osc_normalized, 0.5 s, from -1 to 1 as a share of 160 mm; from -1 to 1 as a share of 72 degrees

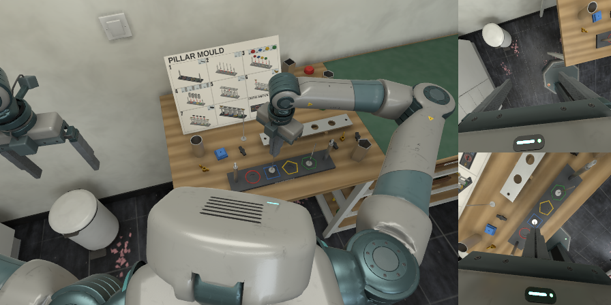R 484 -183 145, 0 0 -100, -80 -60 0, 2. L 402 359 330, 0 0 -100, 0 -100 0, 128. Base. Camera 3 -10 897, 55 -3 -83, -13 -99 -5

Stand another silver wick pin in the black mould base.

[-0.002, -0.002, -0.056, 0.000, 0.000, 0.000, 1.00, 0.000, 0.000, 0.000, 0.000, 0.000, 0.000, -1.00, 0.000, 0.000, 0.000]
